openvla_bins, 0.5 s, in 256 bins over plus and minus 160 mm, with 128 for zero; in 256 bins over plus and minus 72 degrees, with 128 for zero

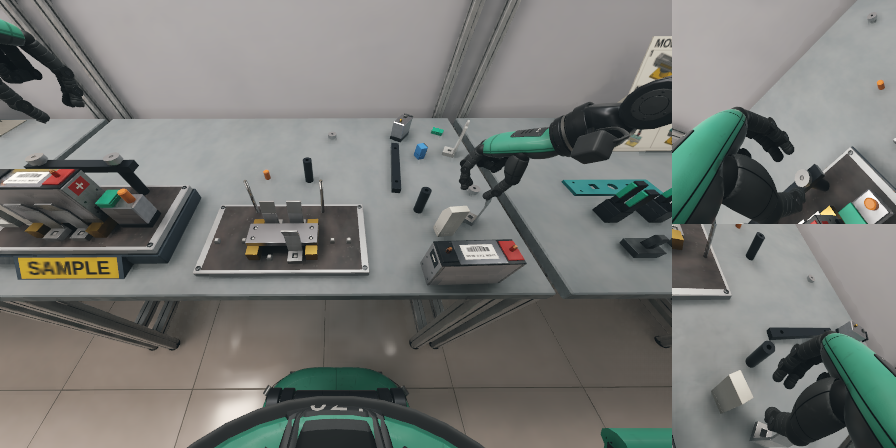R 283 -72 446, -1 62 79, -64 -60 47, 27, tips 15 26 124, 23 68 125, 6 68 125, -10 40 66, -22 39 59. L -436 -184 347, 0 62 79, -17 77 -61, 36, tips 15 -21 124, 24 -72 125, 7 -72 126, -10 -40 66, -22 -39 59. Base. Head 0 45. Camera 435, 0 -61 -79

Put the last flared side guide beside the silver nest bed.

165 122 136 128 122 121 71 128 128 128 128 128 128 128 128 128 128 128 128 128 128 128 128 128 128 128 128 128 97 128 128 128 128 128 128 128 128 128 128 128 128 128 128 128 128 128 128 128 128
